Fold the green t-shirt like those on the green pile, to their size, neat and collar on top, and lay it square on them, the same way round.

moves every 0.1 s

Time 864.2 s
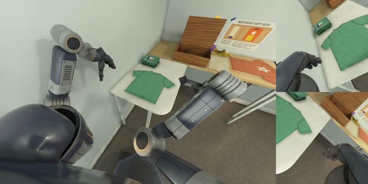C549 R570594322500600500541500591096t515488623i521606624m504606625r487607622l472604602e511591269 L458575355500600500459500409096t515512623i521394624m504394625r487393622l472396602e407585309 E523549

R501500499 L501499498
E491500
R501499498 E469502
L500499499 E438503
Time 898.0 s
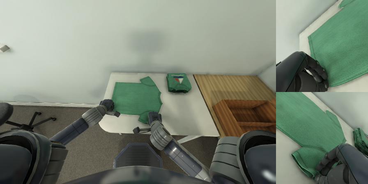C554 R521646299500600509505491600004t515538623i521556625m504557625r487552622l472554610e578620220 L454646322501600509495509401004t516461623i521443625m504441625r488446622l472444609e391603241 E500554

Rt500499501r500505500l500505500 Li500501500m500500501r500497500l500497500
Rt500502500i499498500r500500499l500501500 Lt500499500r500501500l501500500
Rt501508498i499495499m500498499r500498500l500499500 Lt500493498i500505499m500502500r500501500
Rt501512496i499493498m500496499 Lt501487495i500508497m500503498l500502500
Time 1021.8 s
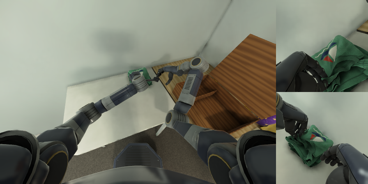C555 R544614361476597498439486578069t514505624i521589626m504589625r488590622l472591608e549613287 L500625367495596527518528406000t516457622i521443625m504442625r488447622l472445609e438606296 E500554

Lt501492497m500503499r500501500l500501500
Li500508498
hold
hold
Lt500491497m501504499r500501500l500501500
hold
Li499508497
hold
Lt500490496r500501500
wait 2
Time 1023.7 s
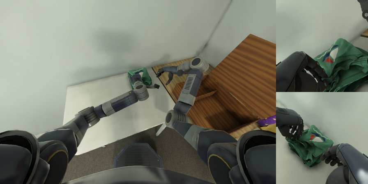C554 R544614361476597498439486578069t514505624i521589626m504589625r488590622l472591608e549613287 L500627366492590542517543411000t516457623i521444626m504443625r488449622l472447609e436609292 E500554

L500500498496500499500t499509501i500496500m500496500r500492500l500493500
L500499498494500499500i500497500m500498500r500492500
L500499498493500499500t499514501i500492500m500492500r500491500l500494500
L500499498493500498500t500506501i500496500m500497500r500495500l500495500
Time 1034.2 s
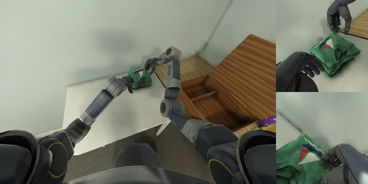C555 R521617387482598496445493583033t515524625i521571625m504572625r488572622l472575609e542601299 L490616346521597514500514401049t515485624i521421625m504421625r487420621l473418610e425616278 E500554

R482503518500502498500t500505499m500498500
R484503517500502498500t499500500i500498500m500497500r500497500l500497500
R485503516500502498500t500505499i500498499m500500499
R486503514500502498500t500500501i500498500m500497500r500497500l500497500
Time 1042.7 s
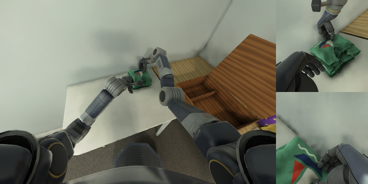C555 R510628403487599496446496584025t515527624i521567625m504567625r488568622l472570609e539587307 L491616346521597514500514401049t515485624i521421625m504421625r487420621l473418610e425616278 E500554

R501499495
R500500494500501500500
R500500494
R501499494500501500500
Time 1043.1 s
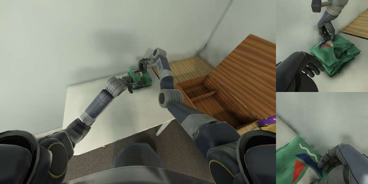C555 R510628401487599496447496585025t515527624i521567625m504567625r488568622l472570609e539590306 L491616346521597514500514401049t515485624i521421625m504421625r487420621l473418610e425616278 E500554

R502499495500502500500
R501499496
R501499496
R501496496
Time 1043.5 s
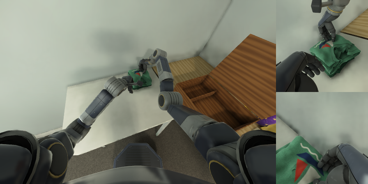C555 R510628399487599496449496586025t515527624i521567625m504567625r488568622l472570609e539592304 L491616346521597514500514401049t515485624i521421625m504421625r487420621l473418610e425616278 E500554

R501492497
R500489499
R500487499
R500488498
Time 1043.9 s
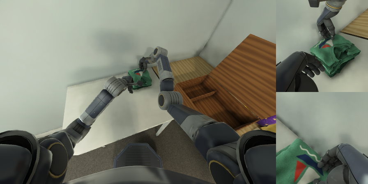C555 R511623399487599496449496586025t515527624i521567625m504567625r488568622l472570609e538591305 L491616346521597514500514401049t515485624i521421625m504421625r487420621l473418610e425616278 E500554

R500490499499501500500t500498500i500502500m500502500r500502500l500502500
R499493502499502500500
R498496504499503500500t500496500i500504500m500503500r500503500l500504500
R497497506498504499500
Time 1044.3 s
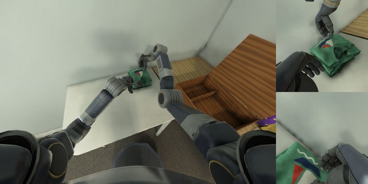C555 R510621400487599495451498587029t515525624i521569625m504569625r488570622l472572609e538589306 L491616346521597514500514401049t515485624i521421625m504421625r487420621l473418610e425616278 E500554

R496498508497505499500t500496500i500504500m500503500r500503500l500503500
R495497509497505499500
R496496509498505498500t500497500i500503500m500504500r500504500l500503500
R496496508498506498500
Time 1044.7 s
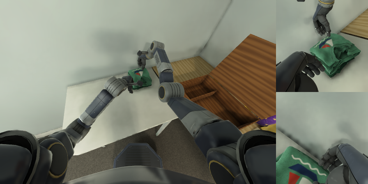C555 R508620404488599492457502590036t515521624i521573625m504572625r488573622l472575609e538580310 L491616346521597514500514401049t515485624i521421625m504421625r487420621l473418610e425616278 E500554

R496497507498505499500t500496500i500503500m500504500r500504500l500504500
R497497507498504499500
R498497505498504499500
hold
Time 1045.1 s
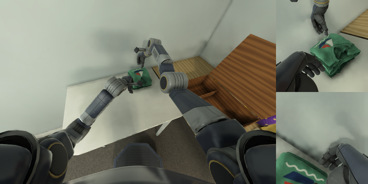C555 R506619408490599488464507593044t515517624i521576625m504576625r488577622l472579609e538567314 L491616346521597514500514401049t515485624i521421625m504421625r487420621l473418610e425616278 E500554

hold
hold
hold
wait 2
R501499497
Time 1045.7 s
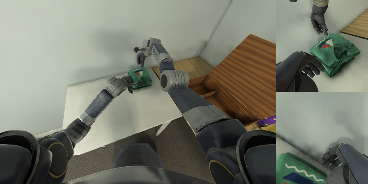C555 R506619408490599489465507593044t515517624i521576625m504577625r488577622l472579609e538567314 L491616346521597514500514401049t515485624i521421625m504421625r487420621l473418610e425616278 E500554

hold
hold
R502499492t501504500i500499500m500499500r500498500l500499500
R503499486501499500500t501509499i500497500m500498500r500497500l500497500
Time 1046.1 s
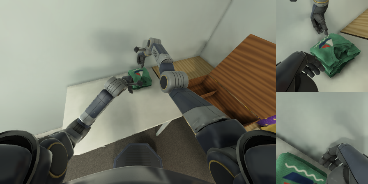C555 R507619407490599489465507593043t515518624i521576625m504577625r488577622l472579609e537571313 L491616346521597514500514401049t515485624i521421625m504421625r487420621l473418610e425616278 E500554

R504499482501498500500t501504500i500499500m500499500
R505498480501497501500t501511498i500495499m500497499r500497500l500497500
R506499479500497501500t499500500i500499500m500499500
R506500478500497500500t500507499i500496500m500497500r500497500l500497500
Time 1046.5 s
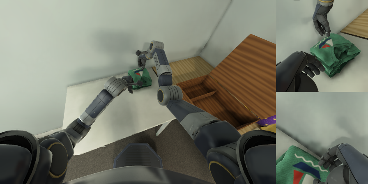C555 R509619399489599490461505592031t516527623i521572624m504574625r488573622l472575609e537586307 L491616346521597514500514401049t515485624i521421625m504421625r487420621l473418610e425616278 E500554

R506501478501497500500t499496501i500499501
R506502478501497501500t500502500i500499500m500499500r500497500l501497500
R505502479500497501500t501511498i500494499m500497499
R505502481500498500500t500500501i500496500m500496500r500497500l500497500
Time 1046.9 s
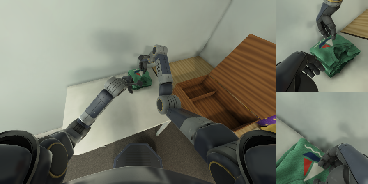C554 R511620390489599491457504590027t515529623i521570625m504572625r488570622l473572609e537597301 L491616346521597514500514401049t515485624i521421625m504421625r487420621l473418610e425616278 E500554

R504502484500498500500e498511491
R503503486500498500500t499495501i500502501m500501501
R502504492t500497500i500501500m500498500
R501506497t500499500
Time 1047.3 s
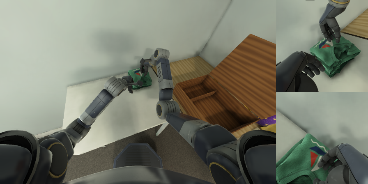C554 R512621385490599491455503589026t515527624i521568625m504570625r488568622l472570609e537601297 L491616346521597514500514401049t515485624i521421625m504421625r487420621l473418610e425616278 E500554

R501508499i500499500m500498500
R501509499
R501509498
R500509498
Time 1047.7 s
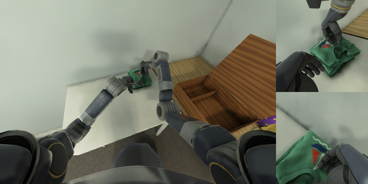C555 R512625385490599491455504589026t515526624i521567625m504568625r488568622l472570609e537603296 L491616346521597514500514401049t515485624i521421625m504421625r487420621l473418610e425616278 E500554

R500507499
R501506498
R501503497
R501500497
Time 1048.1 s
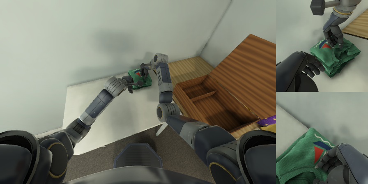C554 R513628384489599491455504589026t515526624i521567625m504568625r488568622l472570609e537604295 L491616346521597514500514401049t515485624i521421625m504421625r487420621l473418610e425616278 E500554

R501499496
R502500495
R502500495
R502499495
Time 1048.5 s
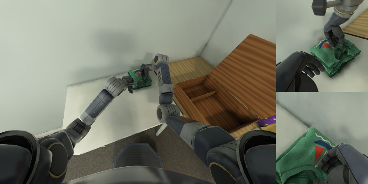C554 R513628383490599491455504589026t515526624i521567625m504568625r488568622l472570609e538605294 L491616346521597514500514401049t515485624i521421625m504421625r487420621l473418610e425616278 E500554

R501499496
R501500497
hold
hold
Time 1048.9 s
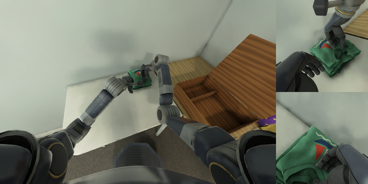C554 R513628382490599491455504589026t515526624i521567625m504568625r488568622l472570609e538606293 L491616346521597514500514401049t515485624i521421625m504421625r487420621l473418610e425616278 E500554

hold
hold
hold
R500499500
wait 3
R501499498
R501499497
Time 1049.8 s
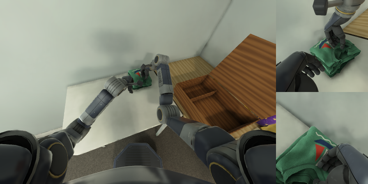C554 R513628382490599491455504589026t515526624i521567625m504568625r488568622l472570609e538606293 L491616346521597514500514401049t515485624i521421625m504421625r487420621l473418610e425616278 E500554

R501499496
R501498496
R501495497
R501490497501500501500
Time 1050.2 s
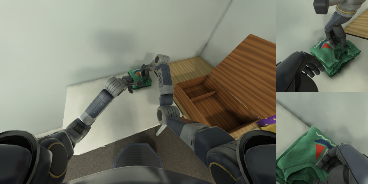C554 R514627381489599491455504589026t515526624i521567625m504568625r488568622l472570609e538606293 L491616346521597514500514401049t515485624i521421625m504421625r487420621l473418610e425616278 E500554

R501486498502500501500
R501485498502500501500
R500486498
R501488497501500501500t500498500i500502500m500502500r500502500l500502500
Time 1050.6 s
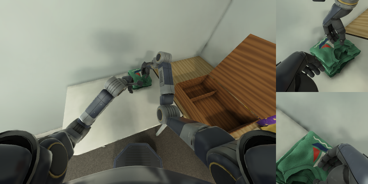C554 R514621380488599493455501589026t515526624i521567625m504568625r488568622l472570609e538606293 L491616346521597514500514401049t515485624i521421625m504421625r487420621l473418610e425616278 E500554

R506491496501499501500
R512494494502498502500t500496500i500504500m500504500r500504500l500504500
R517495491502497502500
R519494490502497502500t500496500i500504500m500503500r500504500l500503500
